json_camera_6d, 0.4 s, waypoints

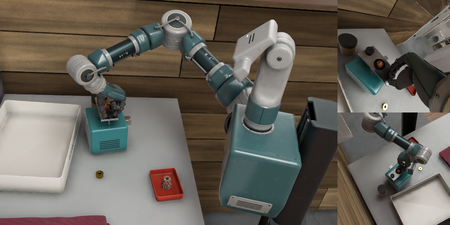R -194 -1 1292, -11 81 58, 81 -27 52, 18, tips 12 25 124, 24 57 126, 7 58 125, -10 40 63, -21 39 56. Base. Camera 953, 11 -80 -59
{"arm": {"position": [-0.194, -0.001, 1.292], "rotation": [-0.571, -0.529, 0.628, 0.814, -0.266, 0.515], "gripper": 0.018, "thumb": [0.012, 0.025, 0.124], "index": [0.024, 0.057, 0.126], "middle": [0.007, 0.058, 0.125], "ring": [-0.010, 0.040, 0.063], "little": [-0.021, 0.039, 0.056]}, "base": [0.000, 0.000, 0.000]}

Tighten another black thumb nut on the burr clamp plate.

{"arm": {"position": [-0.194, 0.001, 1.289], "rotation": [0.142, -0.567, 0.812, 0.985, 0.165, -0.057], "gripper": 0.001, "thumb": [0.019, 0.048, 0.118], "index": [0.021, 0.047, 0.122], "middle": [0.006, 0.047, 0.120], "ring": [-0.010, 0.040, 0.059], "little": [-0.021, 0.039, 0.054]}, "base": [0.000, 0.000, 0.000]}
